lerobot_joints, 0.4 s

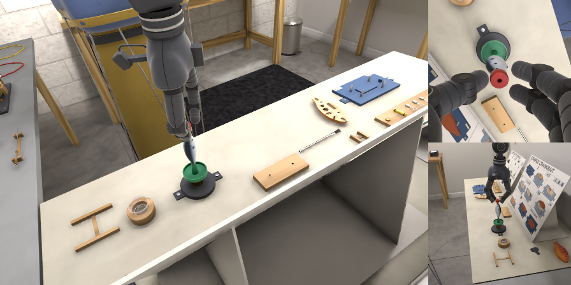R joints 108 28 -119 115 -64 11 25, 653 -81 190, -8 3 -100, -86 50 8, 25, tips 0 -24 176, 15 23 178, -15 23 178. Torso joints 828. Base. Camera 1037 -197 484, -68 30 -66, 48 87 -10
{"j1.pos": 107.8, "j2.pos": 27.6, "j3.pos": -118.8, "j4.pos": 114.7, "j5.pos": -63.9, "j6.pos": 10.6, "j7.pos": 24.7, "grip.pos": 16, "thumb_x.pos": 0.0, "thumb_y.pos": -24.5, "thumb_z.pos": 176.4, "index_x.pos": 15.2, "index_y.pos": 22.9, "index_z.pos": 178.3, "middle_x.pos": -15.2, "middle_y.pos": 23.1, "middle_z.pos": 178.2, "t1.pos": 828.2, "forward.pos": 0.0, "left.pos": 0.0, "turn_left.pos": 0.0}

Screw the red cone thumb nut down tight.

{"j1.pos": 111.2, "j2.pos": 23.1, "j3.pos": -123.1, "j4.pos": 114.5, "j5.pos": -62.7, "j6.pos": 11.6, "j7.pos": -19.3, "grip.pos": 16, "thumb_x.pos": 0.0, "thumb_y.pos": -25.1, "thumb_z.pos": 176.6, "index_x.pos": 15.2, "index_y.pos": 23.0, "index_z.pos": 178.4, "middle_x.pos": -15.2, "middle_y.pos": 22.9, "middle_z.pos": 178.2, "t1.pos": 827.4, "forward.pos": 0.0, "left.pos": 0.1, "turn_left.pos": 0.0}
